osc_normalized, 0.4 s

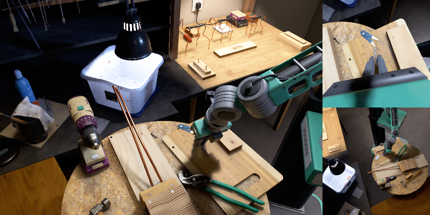R 180 -471 24, -26 -22 -94, -65 76 0, 13. Camera 799 -422 726, -71 -22 -67, -31 95 1

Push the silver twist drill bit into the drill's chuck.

[0.001, -0.003, 0.040, 0.000, 0.000, 0.000, 1.00]
